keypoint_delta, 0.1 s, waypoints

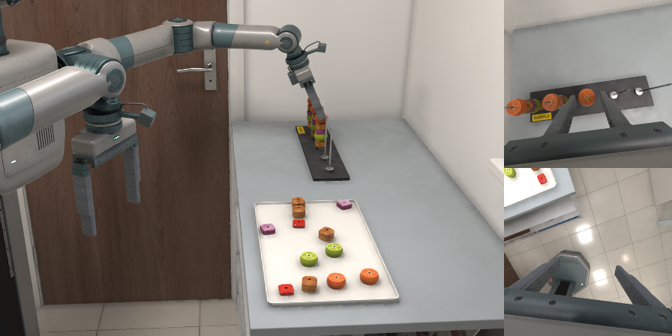R -259 569 1068, 0 100 0, -41 0 -91, 128. L 215 685 1955, 41 91 2, 6 0 -100, 56. Base. Camera 1644, 0 41 91, 100 0 0

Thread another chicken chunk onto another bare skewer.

R499500500500499499500500499 L462491413495501491507501491 B500500500
